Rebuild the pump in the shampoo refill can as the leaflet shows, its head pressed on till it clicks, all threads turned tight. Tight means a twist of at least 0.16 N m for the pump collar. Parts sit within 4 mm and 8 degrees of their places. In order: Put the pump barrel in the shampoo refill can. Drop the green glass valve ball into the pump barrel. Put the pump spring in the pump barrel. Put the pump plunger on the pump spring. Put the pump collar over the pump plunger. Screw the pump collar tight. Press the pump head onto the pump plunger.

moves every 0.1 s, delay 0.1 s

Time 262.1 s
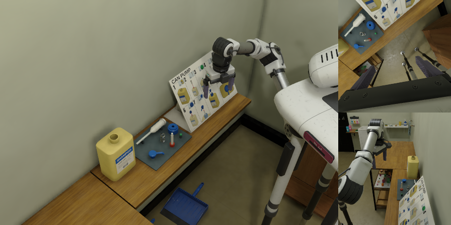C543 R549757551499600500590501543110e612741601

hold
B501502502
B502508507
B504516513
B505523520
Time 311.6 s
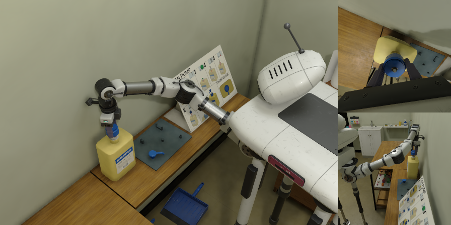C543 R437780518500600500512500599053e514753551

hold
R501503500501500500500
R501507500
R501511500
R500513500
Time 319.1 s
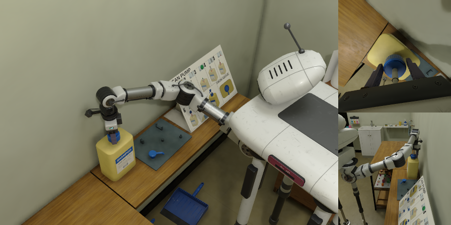C543 R437790518500600502481498598062e514759555

hold
hold
hold
R500500500500504500500
R500500500500521501500
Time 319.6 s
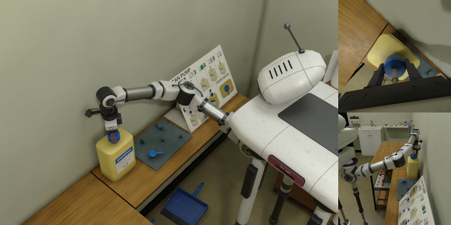C543 R437790518500600502481498598053e514759555

R500500500500539501500
R500500500500548501500
R500500500500550501500
R500500500501551502500
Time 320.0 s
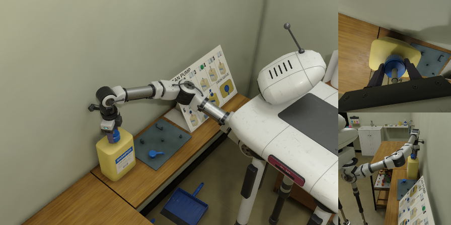C543 R437790518500600501528499596053e515757555

R500500499501548502500
R500500499500536501500
R500500499500524501500
R500500499500518501500
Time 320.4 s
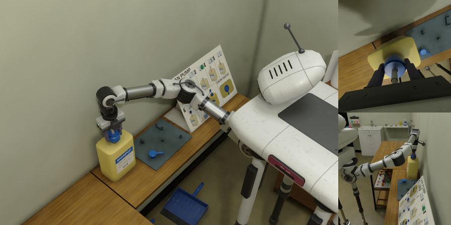C543 R437790518500600501582499558053e515756555

R500500499500517501500
R500500499500517501500
R500500499500518501500
R499500499500530501500
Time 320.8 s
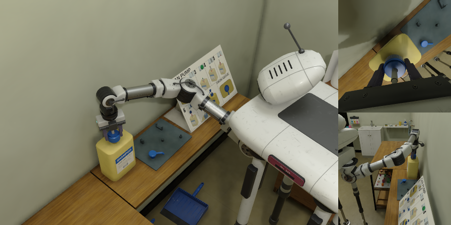C543 R437790518500600501594499534053e516755555

R499500499500540502500
R499500499500535502500
R499500499500524502500
R499500499500518502500
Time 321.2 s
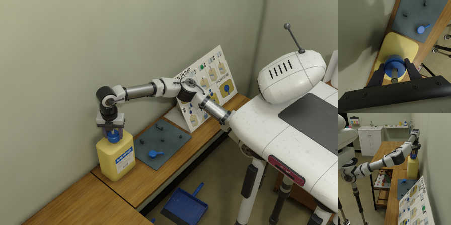C543 R437790518501600501599499487053e516753554

R499500499501517502500
R499500499501517502500
R499500499500516502500
R499500499500516502500
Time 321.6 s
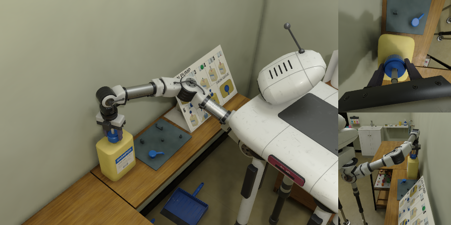C543 R437790518501600501592500461053e517752554

R499500499501516502500
R499500499501516502500
R499500499501517502500
R499500499501517502500
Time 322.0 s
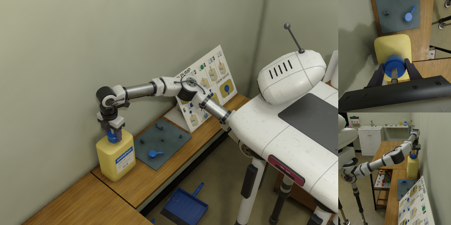C543 R437790518501600501580500440053e517752554

R498500499501515502510
R498500500501509502509
hold
hold
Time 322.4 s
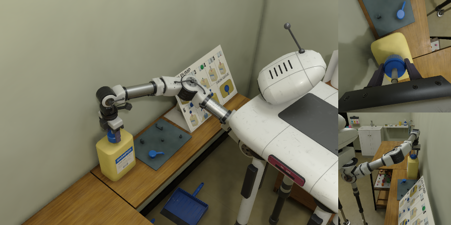C543 R437790518501600501566500425053e517751554

hold
R500499500
R500500500500497500500
R500500500500479500500
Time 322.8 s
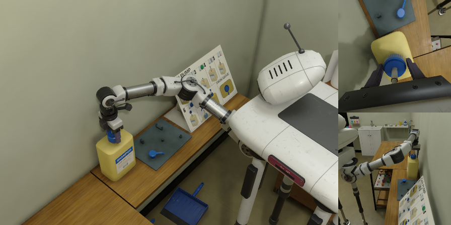C543 R437790518500600501566501425062e517751554

R500500500500460499500
R500500500500452499500
R500501500500450499500
R500500500500450499500
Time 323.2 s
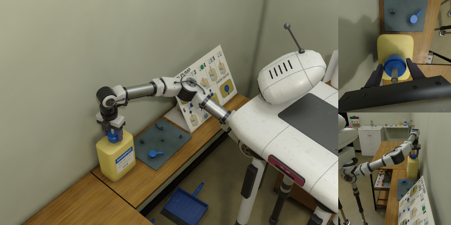C543 R437790518499600501593501464062e517752554

R500500500500450499500
R500500499500450499500
R500501500500449498500
R500500500500449498500
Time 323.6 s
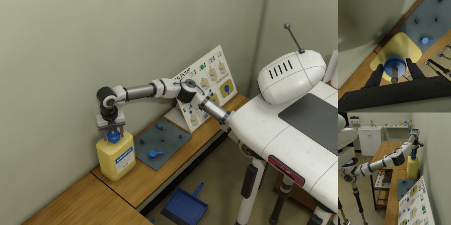C543 R437790518499600501596500528062e516755555

R500500500499450499500
R500500500500450499500
R500500501500450499500
R500500500500450499500
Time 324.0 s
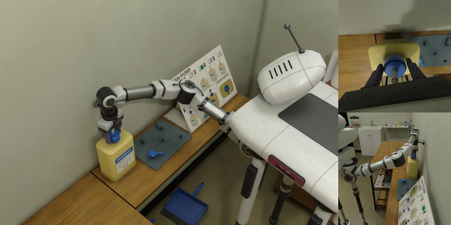C543 R437790518499600501551499586062e515757555

R500500500500453499500
R500500500500470499500
hold
hold
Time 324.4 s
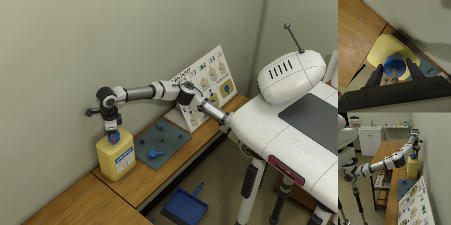C543 R437790518500600501482499598062e514759555

R500500499500500500485
hold
hold
hold
hold
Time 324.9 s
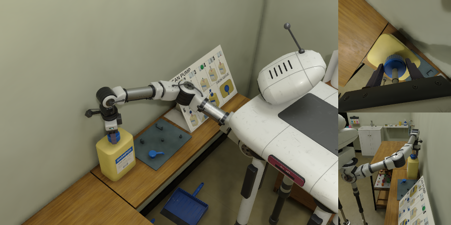C543 R437790518500600501481498598054e514759555

hold
hold
hold
R500500500500521500500
R500500500500542501500
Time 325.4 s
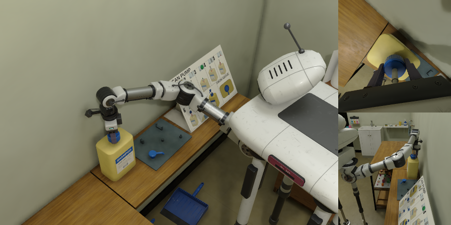C543 R437790518500600501481499598053e514759555

R500500500500550501500
R500500500501550501500
R500500500501550502500
R500500499501550502500
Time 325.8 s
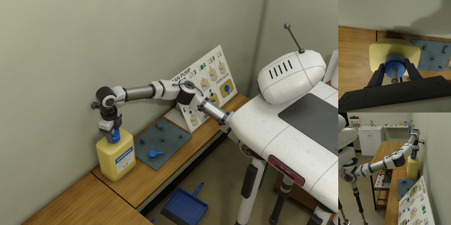C543 R437790518500600501546499589053e515757555

R500500499501550501500
R500500499500550501500
R500500499500550502500
R500500499501550502500
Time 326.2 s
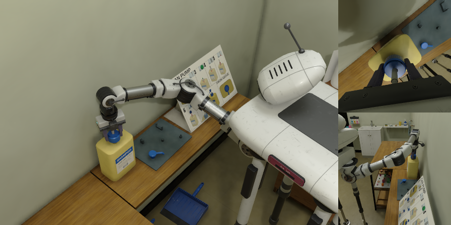C543 R437790518500600501594499534053e516755555

R499500499501550502500
R499500499500548502500
R499500499500537502500
R499500499500524502500
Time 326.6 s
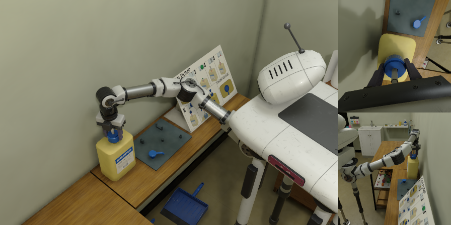C543 R437790518501600501593499462053e516753554

R498500499501518502500
R498500499501517502500
R498500499501516502500
R498500499501515502510
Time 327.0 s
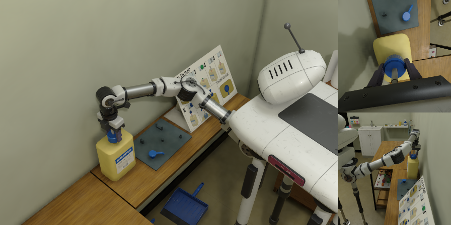C543 R437790518502600501576499435053e517752554

R498500499501510502509
hold
hold
R499500500
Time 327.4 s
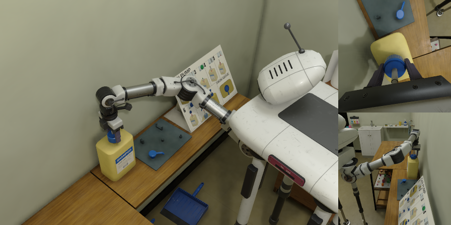C543 R437790518501600500565500424060e517751554

hold
R500500501500496501500
R500500500500479500500
R500500500500461499500
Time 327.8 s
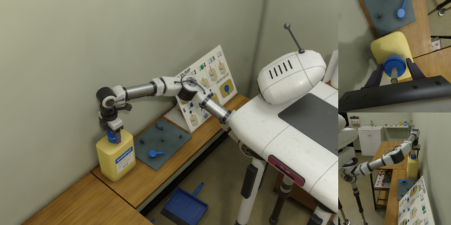C543 R437790518500600501567501426062e517751554

R500500500500452499500
R500500500500450499500
R500500500500449499500
R500500500500449499500
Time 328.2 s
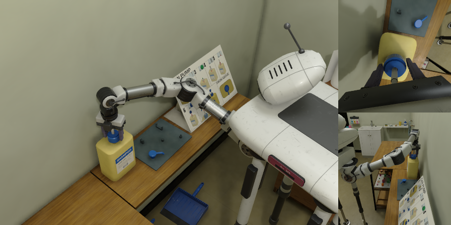C543 R437790518500600502598501482062e516753555

R500500500499450499500
R500501500500450498500
R500501500500450498500
R500500500500450499500
